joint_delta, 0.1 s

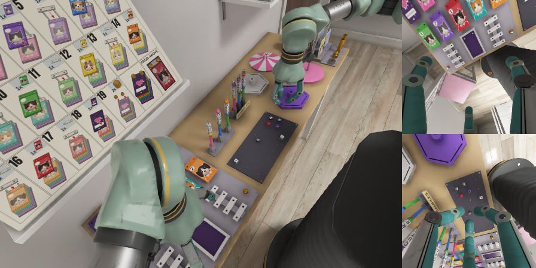R joints 93 53 -94 115 -121 103 79, 447 -253 158, 0 4 -100, -65 76 3, 21, tips 0 -18 147, 16 9 147, -16 10 147. L joints 108 55 -96 118 -114 114 -66, 420 269 257, 0 0 -100, 0 -100 0, 142, tips 0 82 147, 71 -41 147, -71 -41 147. Torso joints 343. Camera 282 303 699, 45 -42 -79, -79 -59 -14

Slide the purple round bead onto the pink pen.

R418496476491445430515499t500500500i500500500m500500500
